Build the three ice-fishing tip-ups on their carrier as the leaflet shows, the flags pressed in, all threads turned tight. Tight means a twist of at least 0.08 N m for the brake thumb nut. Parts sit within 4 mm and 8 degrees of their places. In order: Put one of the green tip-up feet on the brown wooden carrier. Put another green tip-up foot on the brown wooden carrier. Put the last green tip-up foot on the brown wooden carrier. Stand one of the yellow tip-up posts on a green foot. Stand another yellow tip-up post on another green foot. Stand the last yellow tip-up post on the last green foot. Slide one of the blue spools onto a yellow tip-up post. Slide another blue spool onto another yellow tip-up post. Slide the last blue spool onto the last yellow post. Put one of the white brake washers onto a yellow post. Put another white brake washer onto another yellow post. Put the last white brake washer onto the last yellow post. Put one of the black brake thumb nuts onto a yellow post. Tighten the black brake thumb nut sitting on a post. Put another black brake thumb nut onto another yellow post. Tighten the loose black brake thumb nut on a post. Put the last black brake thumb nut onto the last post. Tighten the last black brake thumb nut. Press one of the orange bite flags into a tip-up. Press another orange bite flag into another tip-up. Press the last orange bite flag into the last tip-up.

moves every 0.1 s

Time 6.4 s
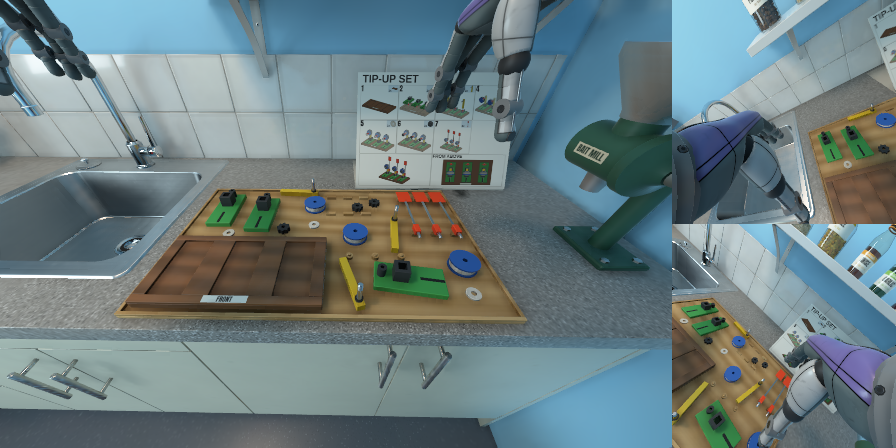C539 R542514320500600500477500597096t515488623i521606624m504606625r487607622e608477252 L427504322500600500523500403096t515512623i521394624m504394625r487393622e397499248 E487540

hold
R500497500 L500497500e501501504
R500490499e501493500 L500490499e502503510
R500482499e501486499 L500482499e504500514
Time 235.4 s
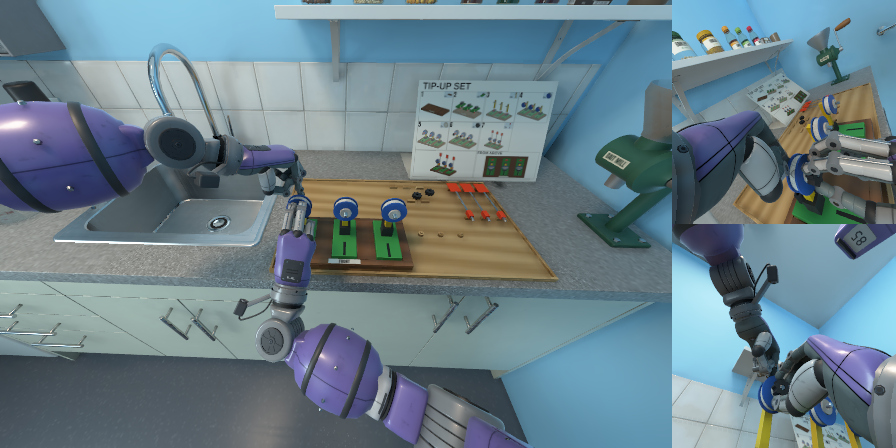C544 R485573336504496600523403496024t514527624i525565626m507567625r490542557e545600256 L485568347533593513426535442000t521456580i517449625m506456574r490460566e396525278 E502544

R500500501499500500500t500496500i500506500m500504500r500500502 Li500498500
Ri499504500m500502500r500499505
Rt501498500r500499506
R500501501r500499506
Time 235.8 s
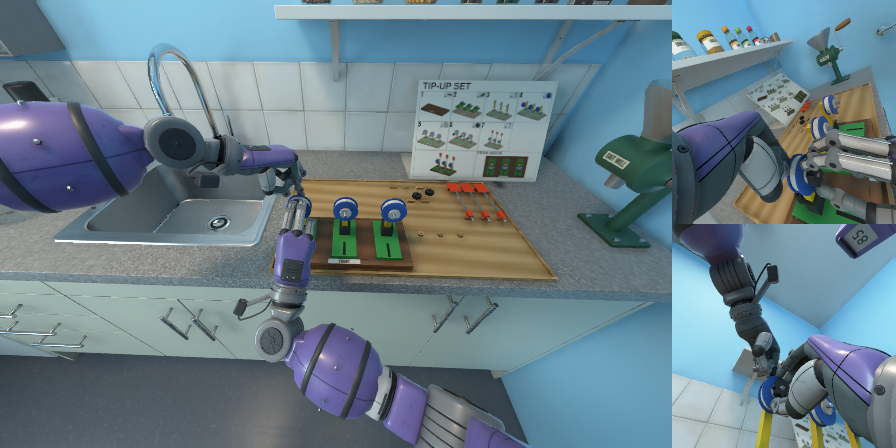C544 R485573336504497600523403496030t514524624i524570626m507570625r490541561e545600255 L485568347533593513426535442000t521456580i517449625m506456574r490460566e397525278 E502544

hold
Rr500500502
Rr500500501e501498504
R499500502500500498500r500500501e505496509
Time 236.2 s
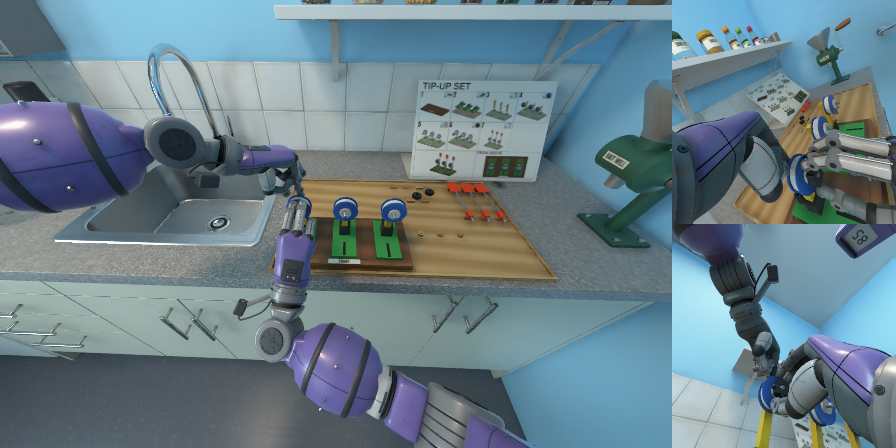C544 R485573336504497600523403496030t515524624i524570626m507570625r490540565e545600256 L485568348533593513426535442000t521456580i517449625m506456574r490460566e396525278 E502544

R499500502499501481500e522496512 Li499497500
R500501502498502462500
R500501501498501453500
R500501501498501451500
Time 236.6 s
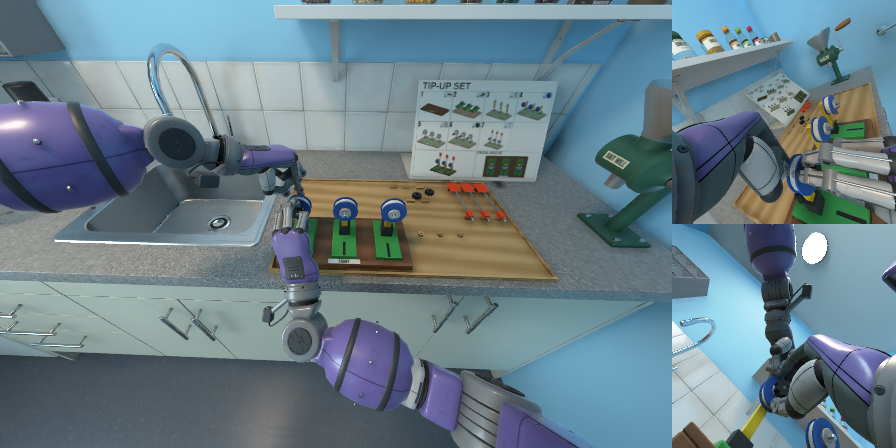C544 R484574337505498600468405499030t515524624i524570626m507570625r490540566e558598260 L485568347533593513426535442000t521456580i517449625m506456574r490460566e396525278 E502544

R500500501498501451500
R500500501498501452500
R500500500498501454500
R500499500498501455500e522485514
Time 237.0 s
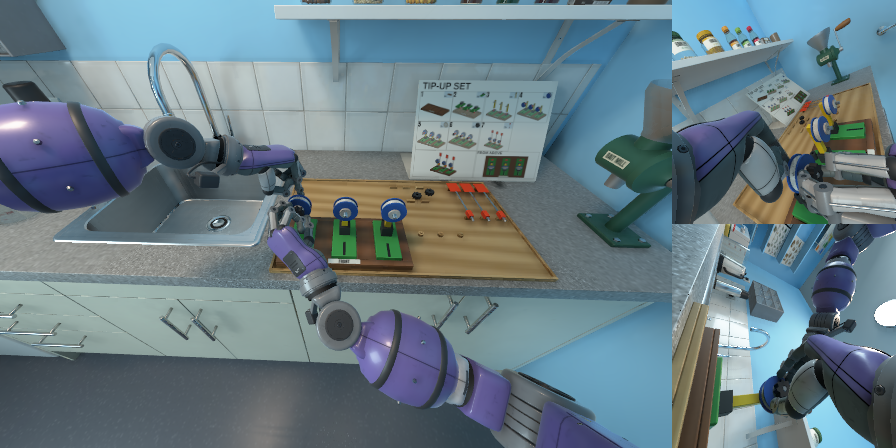C544 R485574337505497600415448503031t515524624i524570626m507570625r490540566e571596259 L485568347533593513426535442000t521456580i517449625m506456574r490460566e396525278 E502544

R500499501499501456500e522471534
R500501501498502453500
R500502501497502451500e509453550
R500502501497501450500t500501500i500497499m500499500
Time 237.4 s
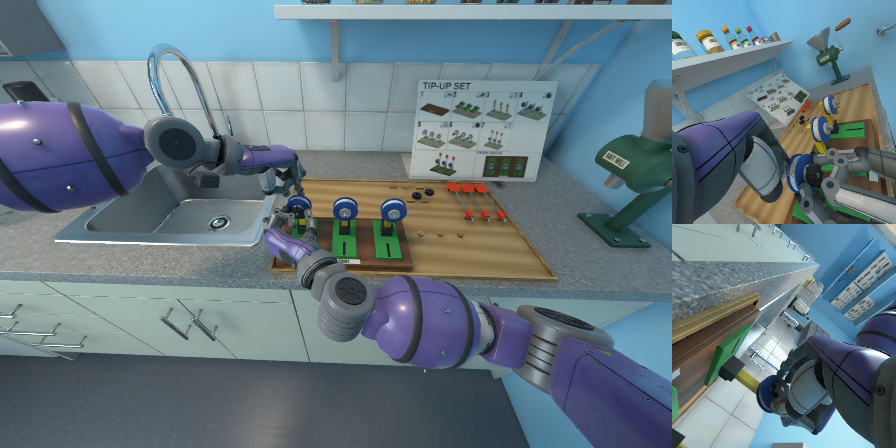C544 R485573336505495600401514506030t515524624i524570626m507570625r490540566e578581276 L485568347533593513426535442000t521456580i517449625m506456574r490460566e396525278 E502544

R500502501497502450500t500505500i500493499m500495500
R499502501496502450500i500494500 Li499498500
R499501501496502451500t500505500i500496500m500495500e468456534
R499500501497502451500t500503499i500501500m500500499
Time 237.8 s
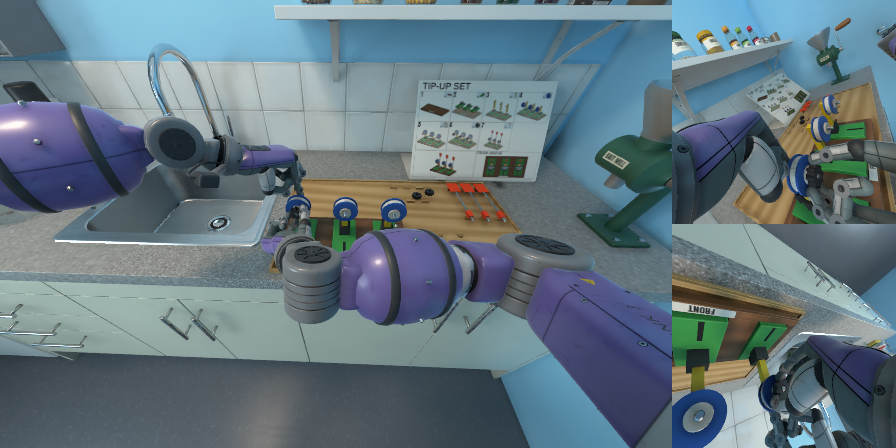C544 R485574337505495600437577507021t516528625i524564626m507564625r490540566e570562293 L485568348533593514426535442000t521456580i517450625m506456574r490460566e396525278 E502544

R499500501498502466500t500509497i499498498m499498498r500500498 Li499497500
R499500501498501486500t500516495i499494498m499495497r500500497
R499501501499500514500t500516495i499492498m499493498r500500497 Li499496500
R499501501501499540500t500516495i499492498m500493498r500500497
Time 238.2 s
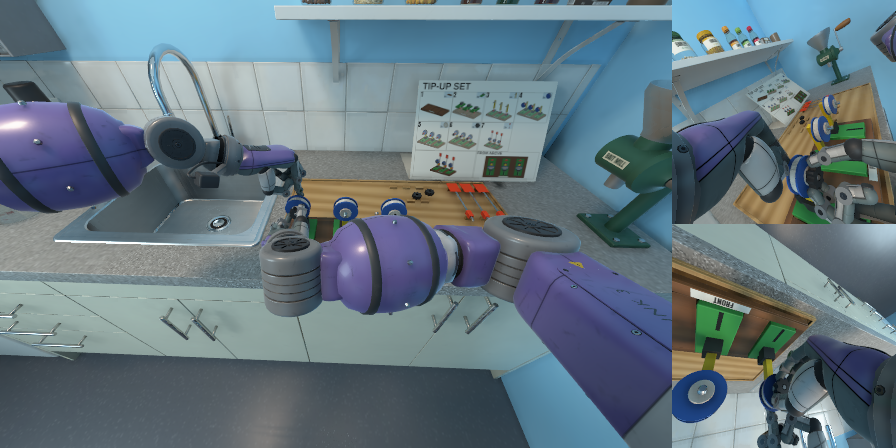C544 R485573337505496600448585506019t516530624i524563625m506564624r490540563e564556296 L485568348533593514426535442000t521456580i517450625m506456574r490460566e397525278 E502544

R499501501502498554500r500500497
R499500500503498557500r500500497e534548462 Li499495501
R499500500503498558500r500500497 Li499495501
R499499501504497558500r500501497
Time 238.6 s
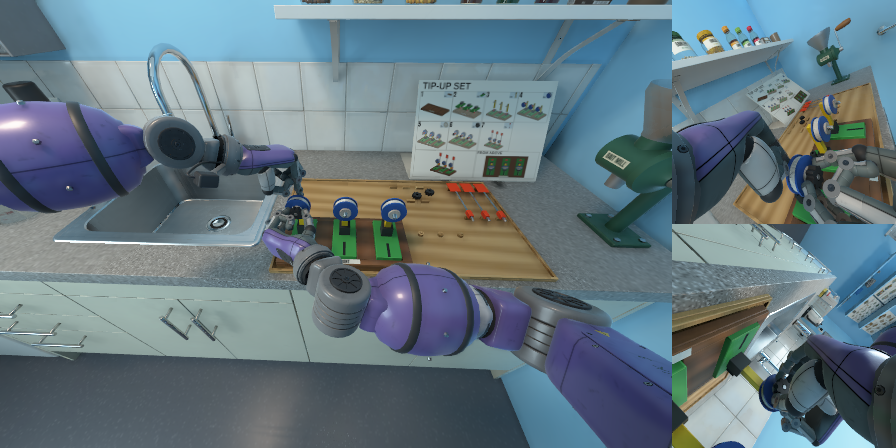C544 R485573337506497600402521507018t516530624i524563625m506564624r490540559e577576281 L485568347533593513426535442000t521456580i517450625m506456574r490460566e396525278 E502544

R500499500504497553500e497554443 Li499495501
R500500500504498547500e484545448
R499500500503498543500t499516496r500501499
R499501499502498538500e477522471
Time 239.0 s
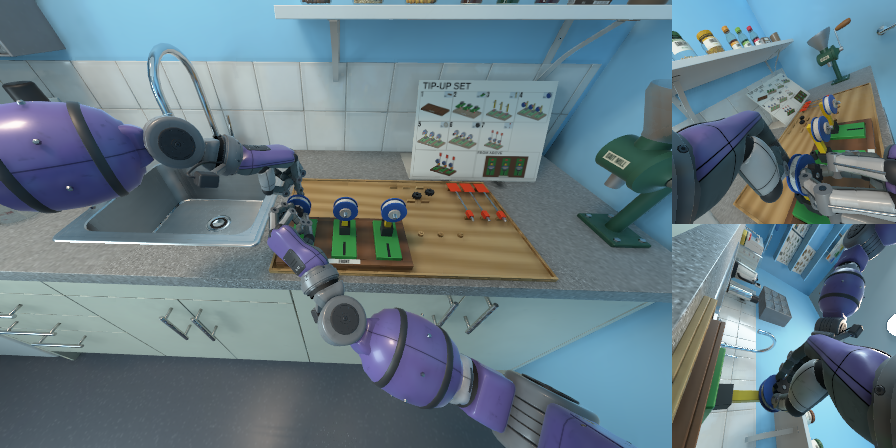C544 R485574337505498600417444503018t515530624i524563625m506564625r490542557e572596259 L485568347533593513426535442000t521456580i517449625m506456574r490460566e396525278 E502544

R500501500502499534500
R500500500503499533500t501515495m500492497r500501499
R499499500503499534500
R499499500502499534500
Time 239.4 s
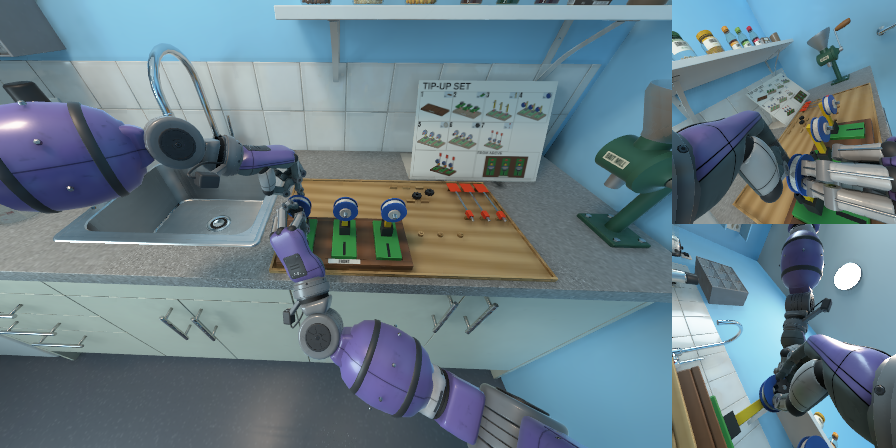C544 R485574337505497600454411500018t515530624i524563625m506565625r490543556e563599255 L485568347533593513426535442000t521456580i517449625m506456574r490460566e396525278 E502544

R500499500502498534500
R500500500502498533500
R500500500501499533500
R500500500501499534500t504513496i499495498m499492497
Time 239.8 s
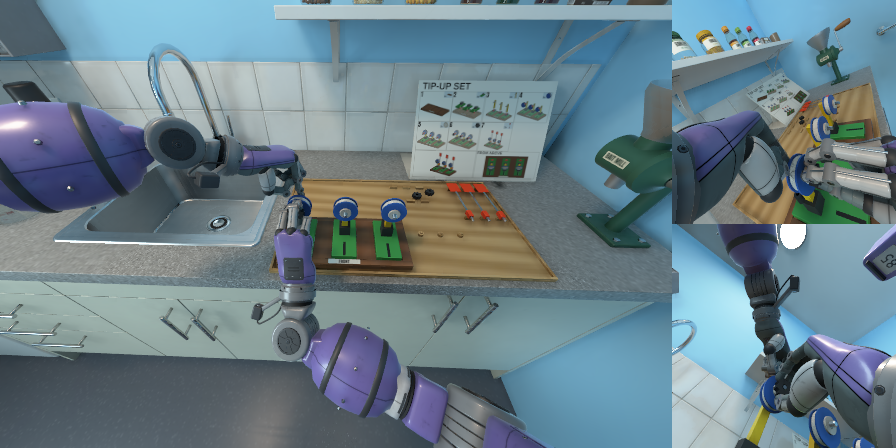C544 R484574337504497600501400497018t512531623i524562625m507565625r490543556e552600256 L485568347533593513426535442000t521456580i517449625m506456574r490460566e397525278 E502544

R500500500501499530500t506511498i499496499m499493498e474497504
R500500500501500519500t507513497i499495499m499492497 Li499497500
Rt508515496
Rt508516495i498494498m500491496
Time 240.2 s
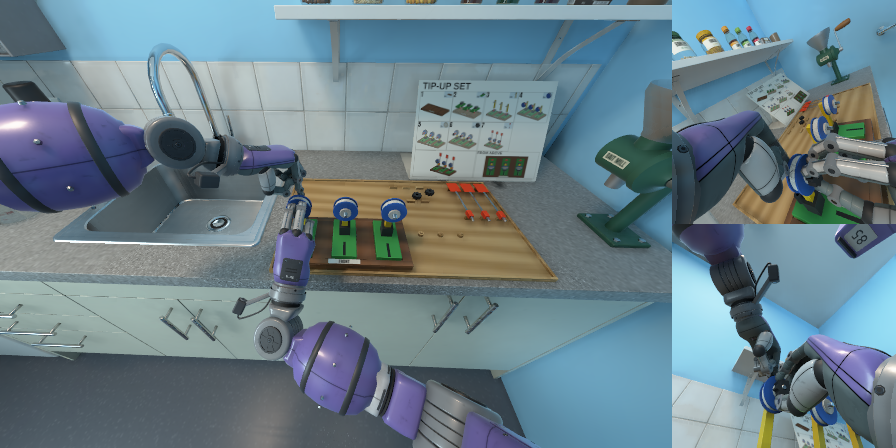C544 R484573337504497600524403496018t511531624i524562625m506565625r490543556e545599257 L485568347533593513426535442000t521456580i517449625m506456574r490460566e396525278 E502544

Rt509518495i498491497m500489496
hold
Rt506511498i499495499m500494498
Rt501502500i500499500m500499500
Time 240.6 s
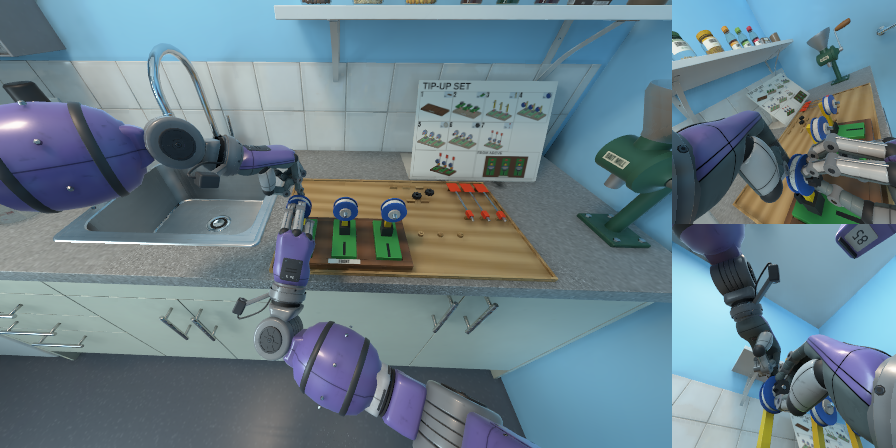C544 R484573337505497600523403496018t511530624i524562625m507564625r490543556e545599257 L485568347533593513426535442000t521456580i517449625m506456574r490460566e396525278 E502544

Rt500499500i500501500m500501500
Ri500502500m500502500
Rt501499499i500503499m500502499
Rt501498500i500503500m500503500
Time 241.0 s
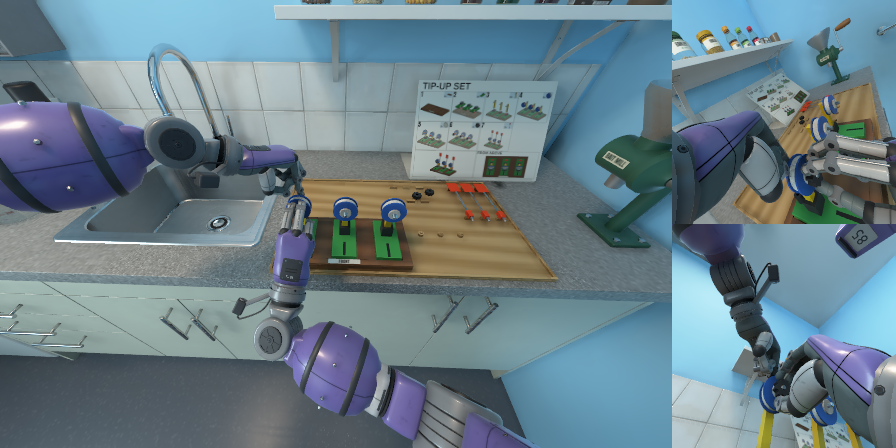C544 R484573336505497600524403496023t511528624i524565625m507567625r490543556e545599257 L485568347533593513426535442000t521456580i517449625m506456574r490460566e396525278 E502544

Rt500496500i500504500m500503500
Rt501496500r500499502
Rt502497500i500503500r500499505
R500501499t503497500i500503500m500502500r500499505 L500505500
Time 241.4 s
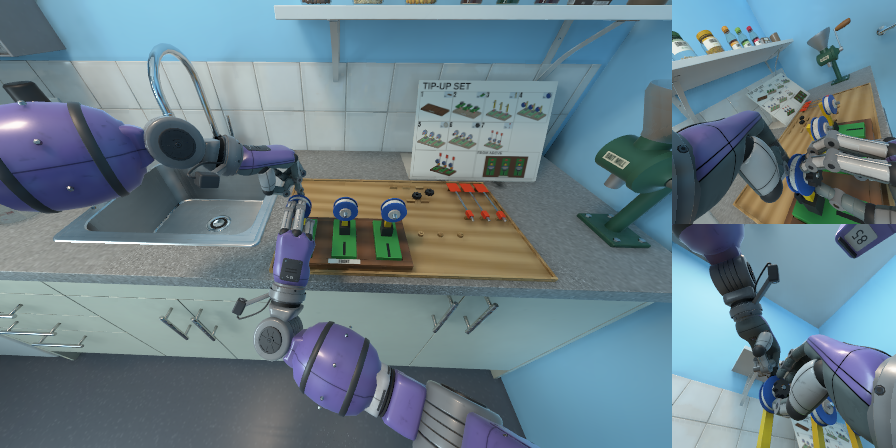C544 R484573336505497600524403496030t513524624i524569625m507570625r490542559e545599257 L485568347533593513426535442000t521456580i517449625m506456574r490460566e396525278 E502544

R500501493499499500500r500499506 L500499500
R501500485497498498500r500499505 L499491500
R502497477494495495500r500499504 L497481500i499497500
R505494474492492492500 L494477499i500499500
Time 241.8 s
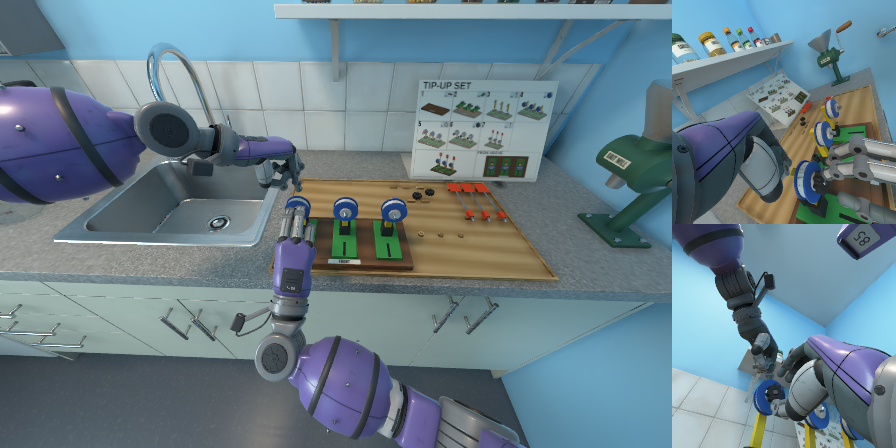C544 R485573329499504600519402504033t514522624i524571625m507571625r490540565e549601252 L484563347532594512426533442000t521456580i517451625m506456574r490460566e396523277 E502544

R509489478490491491500 L487481498i500501500
R514484489490491491500t501500500e534501492 L479488498
R519479501489489490500e538496500 L467495499
R523477510487488488500e540491507 L459500498i500501500
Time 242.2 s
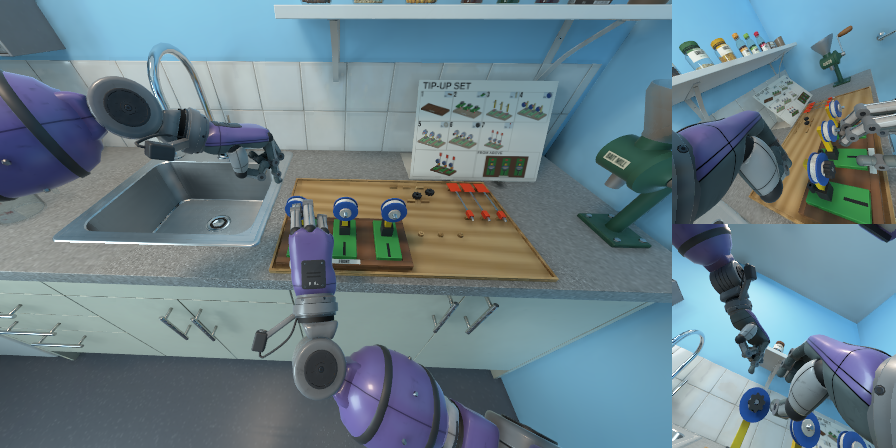C544 R491566326486521597502402522033t515522624i524571625m507571625r490540566e564602248 L473558346532594513426533442000t521456580i517451625m506456574r490460566e392523272 E502544

R525476517487487488500e540484517 L455504497i500501500
R525478521487487488500e544475528 L452506497
R525482523486487488500e547465535 L451507497
R524487524486487487500e550454536 L452507497
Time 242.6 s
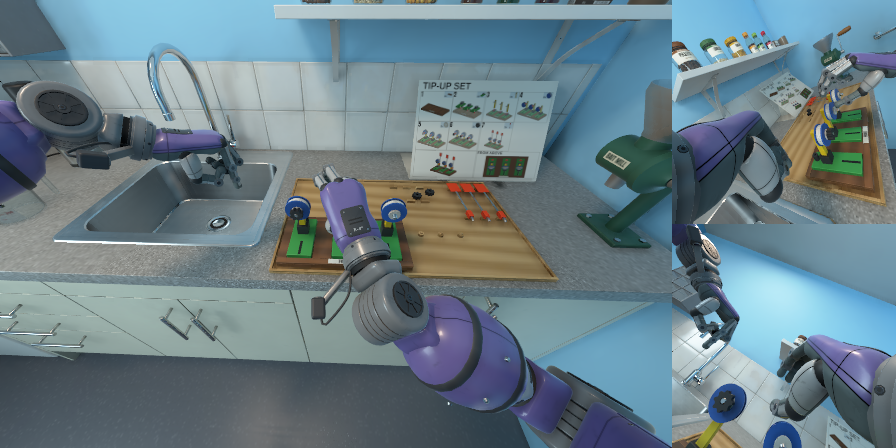C544 R502558334474543586479410539034t515522624i524571625m507571625r490540566e582592258 L452560345533594513426534442000t521456580i517452624m506456574r490460566e386527262 E502544

R526490526485486487500 L450506497
R527495526484487487500 L452506496
R529500527484487487500 L453506497
R528505527484487487500 L460506497
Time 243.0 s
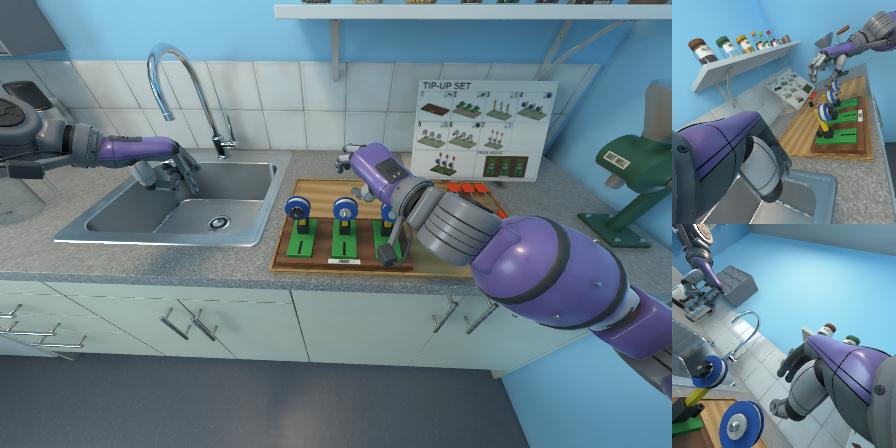C544 R513557345470566569453427550034t515522624i524571625m507571625r490540566e604567269 L431563344533594513426534442000t521456580i517452624m506456574r490460566e383529254 E502544

R526508526485487488500 L472504498
R523511523486488489500 L484502499
R520513519487490490500i500501500 L493501500
R517513517489491492500
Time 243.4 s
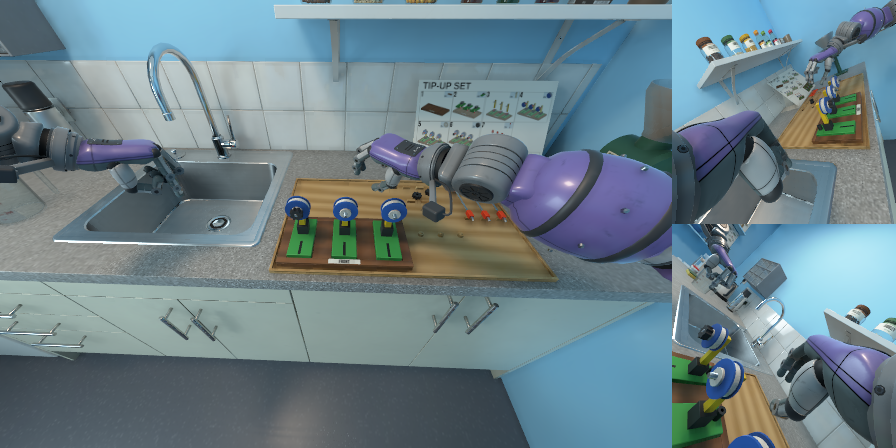C544 R523562354473582550434446553034t515522624i524571625m507571625r490540566e612544272 L425564343533594513426534442000t521456580i517452624m506456574r490460566e382529253 E502544

R514513515490491492500
R513514514490492492500
R513516515489491491500
R515521517488489489500
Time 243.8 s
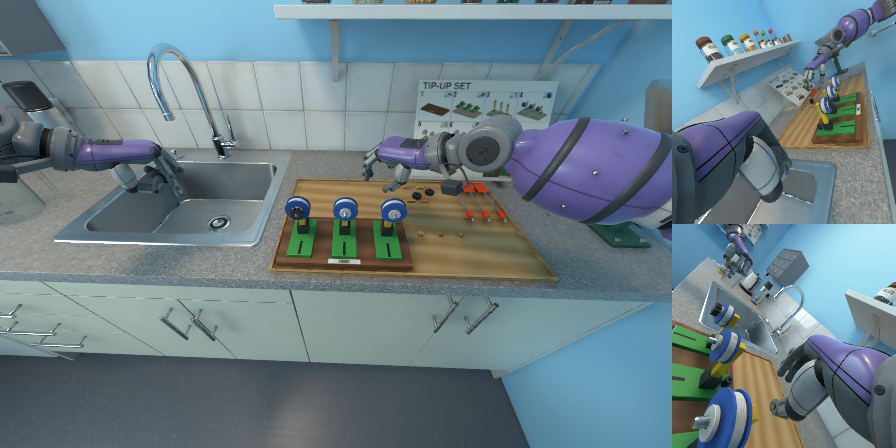C544 R529568359477590536424461551034t515522624i524572625m507571625r490540566e610535277 L425564343532594512426533442000t521456580i517452624m506456574r490460566e382529253 E502544

R517526520486487487500
R518528521485486487500
R517529521484486487500
R515528519486487487500
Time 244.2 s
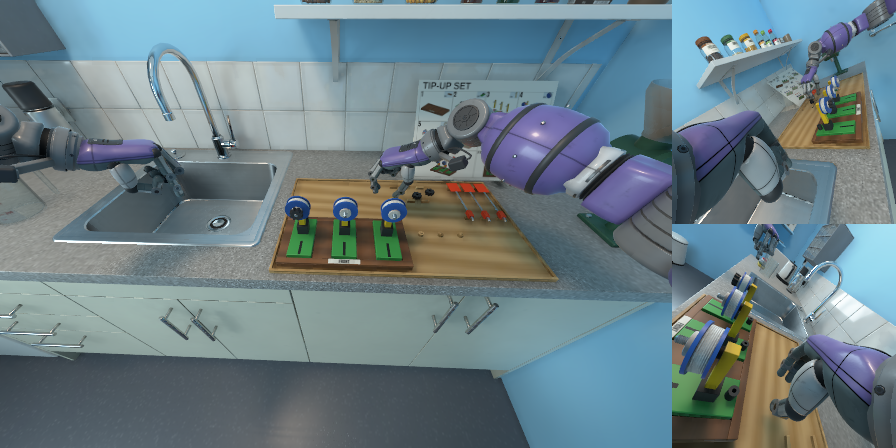C544 R537580367490599511409487539034t515522624i524572625m507571625r490540566e596536289 L425564343532594512426533442000t521456580i517452624m506456574r490460566e382529253 E502544

R511521513490490490500
R508514508493494493500
R505507504497498496500
hold
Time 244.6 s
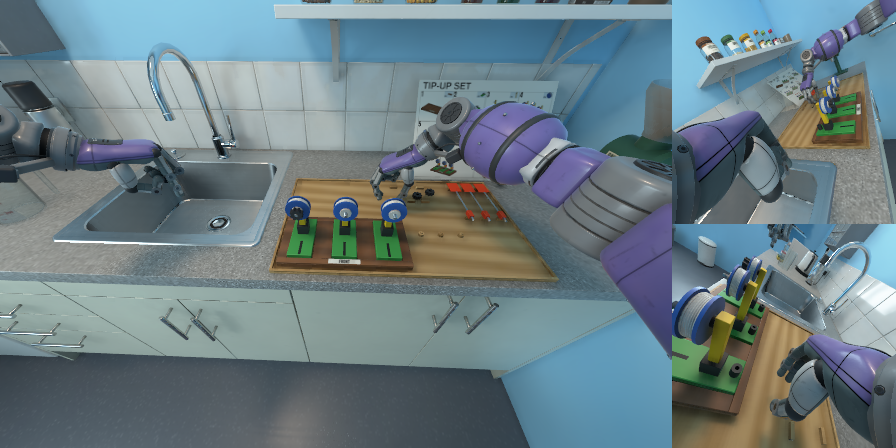C544 R540587371500600500405500530034t515522624i524572625m507571625r490540566e582537296 L425564343532594512426533442000t521456580i517452624m506456574r490460566e382529253 E502544

hold
hold
B501499500
B504495500
B510487500
